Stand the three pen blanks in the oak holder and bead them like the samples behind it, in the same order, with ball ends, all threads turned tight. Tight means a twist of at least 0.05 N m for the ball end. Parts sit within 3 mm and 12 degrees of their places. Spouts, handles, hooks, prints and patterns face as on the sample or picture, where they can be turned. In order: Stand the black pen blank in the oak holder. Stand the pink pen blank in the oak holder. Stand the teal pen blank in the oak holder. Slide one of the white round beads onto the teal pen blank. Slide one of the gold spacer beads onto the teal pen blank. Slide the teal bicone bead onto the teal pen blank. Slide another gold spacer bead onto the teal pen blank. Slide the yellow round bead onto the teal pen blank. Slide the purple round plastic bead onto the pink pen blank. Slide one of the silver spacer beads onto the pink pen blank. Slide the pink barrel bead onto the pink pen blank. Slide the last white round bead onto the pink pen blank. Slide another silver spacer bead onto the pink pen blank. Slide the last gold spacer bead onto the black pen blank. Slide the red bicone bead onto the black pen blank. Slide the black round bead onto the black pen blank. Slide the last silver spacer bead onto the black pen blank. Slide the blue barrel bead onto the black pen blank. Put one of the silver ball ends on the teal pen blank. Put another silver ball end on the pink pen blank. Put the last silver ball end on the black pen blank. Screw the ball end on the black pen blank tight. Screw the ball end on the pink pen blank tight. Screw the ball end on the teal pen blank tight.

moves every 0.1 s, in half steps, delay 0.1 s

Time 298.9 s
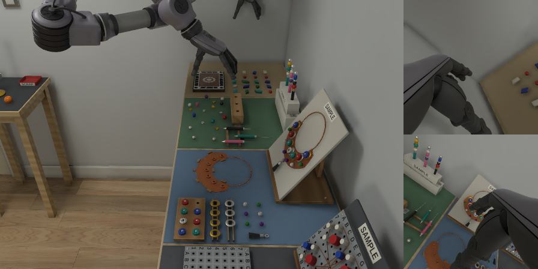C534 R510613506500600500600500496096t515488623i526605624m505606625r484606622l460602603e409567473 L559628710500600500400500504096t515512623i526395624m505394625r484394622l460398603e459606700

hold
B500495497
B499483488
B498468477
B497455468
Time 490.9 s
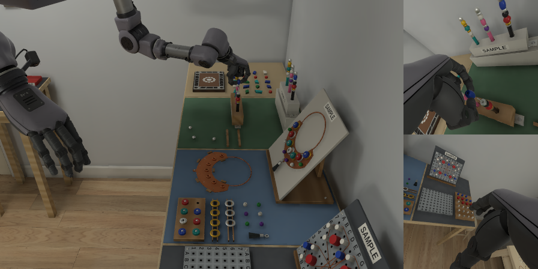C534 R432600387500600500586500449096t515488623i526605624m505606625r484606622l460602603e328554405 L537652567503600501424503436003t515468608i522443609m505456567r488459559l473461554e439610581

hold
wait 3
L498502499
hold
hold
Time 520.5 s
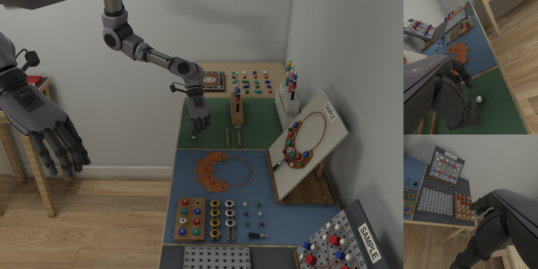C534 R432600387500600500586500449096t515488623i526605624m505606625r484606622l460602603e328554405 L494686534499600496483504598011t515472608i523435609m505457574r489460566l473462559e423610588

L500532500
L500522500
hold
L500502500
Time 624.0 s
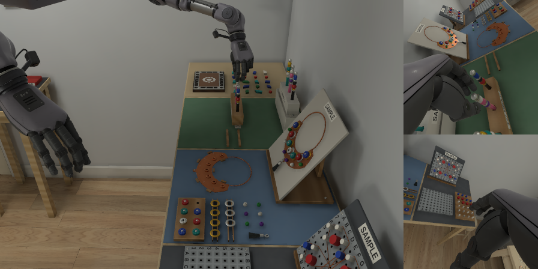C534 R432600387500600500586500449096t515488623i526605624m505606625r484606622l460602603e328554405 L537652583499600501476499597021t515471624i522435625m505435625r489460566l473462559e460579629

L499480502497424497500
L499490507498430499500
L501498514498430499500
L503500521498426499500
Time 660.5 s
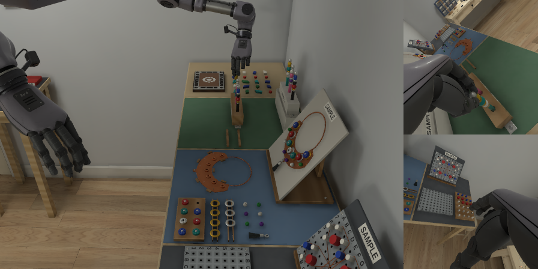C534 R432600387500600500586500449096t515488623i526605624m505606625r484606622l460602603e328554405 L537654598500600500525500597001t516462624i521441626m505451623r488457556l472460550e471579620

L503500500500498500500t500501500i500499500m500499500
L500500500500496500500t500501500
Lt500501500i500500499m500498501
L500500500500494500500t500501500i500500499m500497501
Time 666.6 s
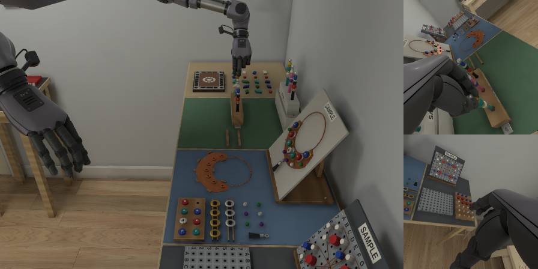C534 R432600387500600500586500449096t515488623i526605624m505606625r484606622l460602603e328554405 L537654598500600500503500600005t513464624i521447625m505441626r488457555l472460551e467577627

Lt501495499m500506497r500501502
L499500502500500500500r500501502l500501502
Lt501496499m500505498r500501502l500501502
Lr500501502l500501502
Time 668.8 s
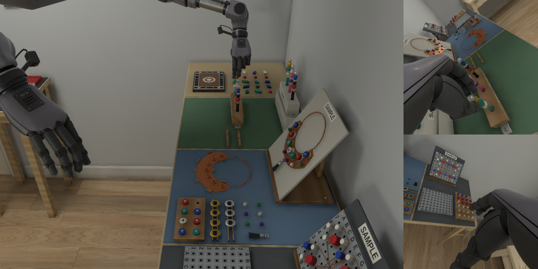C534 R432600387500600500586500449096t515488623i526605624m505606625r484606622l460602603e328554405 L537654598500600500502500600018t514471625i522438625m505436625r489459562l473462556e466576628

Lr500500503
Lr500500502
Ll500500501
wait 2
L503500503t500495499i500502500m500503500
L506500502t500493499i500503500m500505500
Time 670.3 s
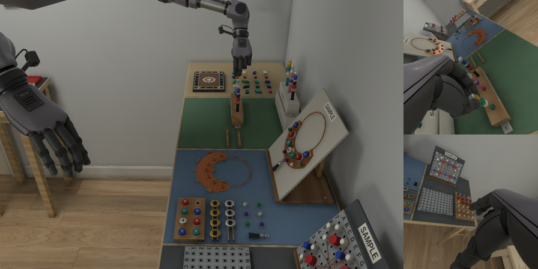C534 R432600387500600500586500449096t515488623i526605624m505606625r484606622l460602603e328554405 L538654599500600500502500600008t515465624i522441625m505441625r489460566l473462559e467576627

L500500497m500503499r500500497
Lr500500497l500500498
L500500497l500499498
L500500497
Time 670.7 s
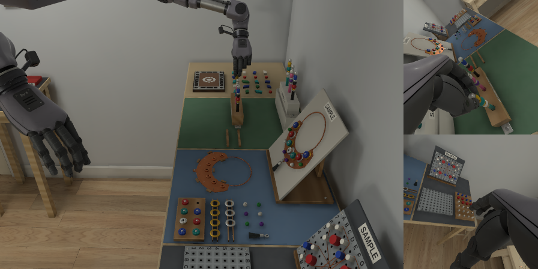C534 R432600387500600500586500449096t515488623i526605624m505606625r484606622l460602603e328554405 L538654598500600500502500600007t515464624i522441625m505441626r489460562l473462556e467576627

Lr500499499
L501500498r500499499l500500499
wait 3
Lt500498499i500501500m500502499
Lt500501500i500501500m500501500
Li500499500m500499500
hold
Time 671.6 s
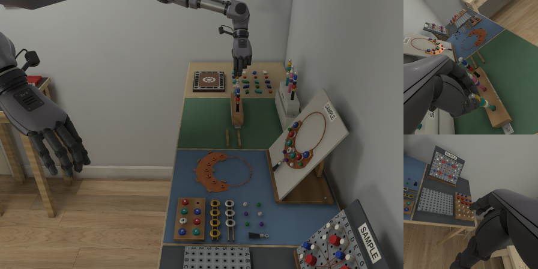C534 R432600387500600500586500449096t515488623i526605624m505606625r484606622l460602603e328554405 L538654598500600500502500600009t515465624i522441625m505441626r488459560l473461554e467577627

Lt500501500i500498500m500498500
Li500498500m500498500
Lt500504500i500496500m500496500
Lt500504500r500501502l500500502
Li500499500r500501504l500501504
Lt500502500r500501505l500501504
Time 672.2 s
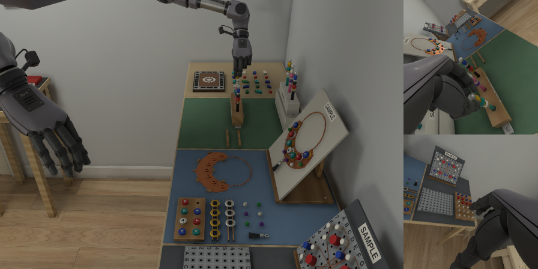C534 R432600387500600500586500449096t515488623i526605624m505606625r484606622l460602603e328554405 L538654598500600500502500600016t515468624i522436625m505437626r488459560l473461554e467577627

Ll500501503
Lr500500503l500500502
Li500499500
hold
hold
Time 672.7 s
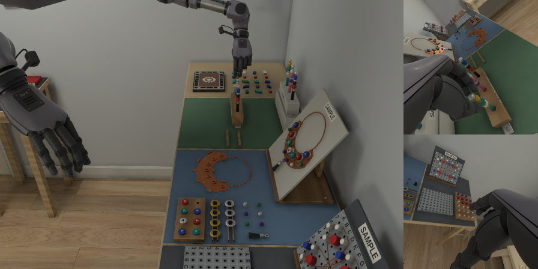C534 R432600387500600500586500449096t515488623i526605624m505606625r484606622l460602603e328554405 L538654598500600500502500600019t515470624i522436625m505436626r489460566l473462559e467577627

L500486500
L500466500
L500438503
L502416501
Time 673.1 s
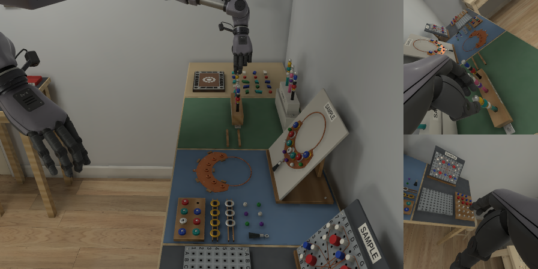C534 R432600387500600500586500449096t515488623i526605624m505606625r484606622l460602603e328554405 L538649598500600500502500600019t515470624i522436625m505436626r489460566l473462559e466574629

L502414501
L498426499
L498448499
L500468500
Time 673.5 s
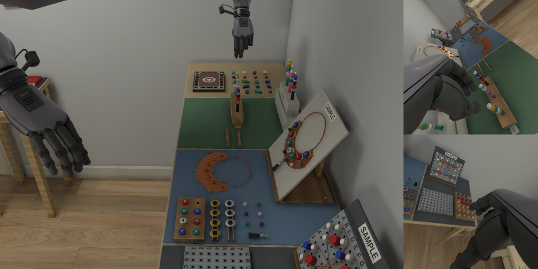C534 R432600387500600500586500449096t515488623i526605624m505606625r484606622l460602603e328554405 L538632598500600500502500600019t515470624i522436625m505436626r489460566l473462559e468556640

L500488500
L500496500
hold
hold
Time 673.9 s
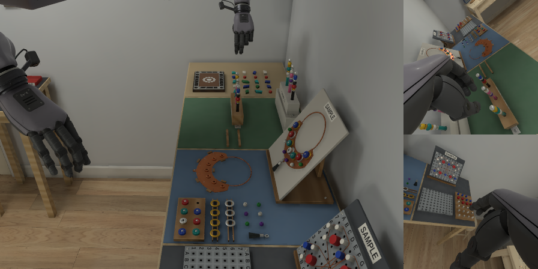C534 R432600387500600500586500449096t515488623i526605624m505606625r484606622l460602603e328554405 L538629598500600500502500600019t515470624i522436625m505436626r489460566l473462559e469550641

hold
hold
hold
hold
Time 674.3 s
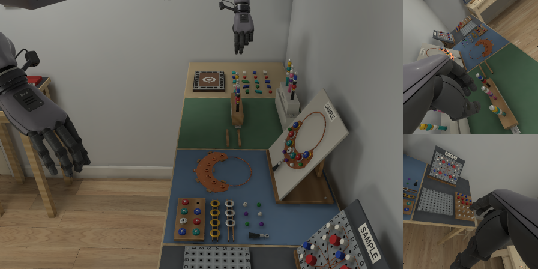C534 R432600387500600500586500449096t515488623i526605624m505606625r484606622l460602603e328554405 L538629598500600500502500600019t515470624i522436625m505436626r489460566l473462559e469550641

hold
hold
hold
hold
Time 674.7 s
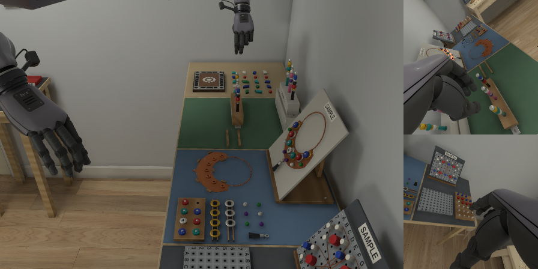C534 R432600387500600500586500449096t515488623i526605624m505606625r484606622l460602603e328554405 L538629598500600500502500600019t515470624i522436625m505436626r489460566l473462559e469550641

done
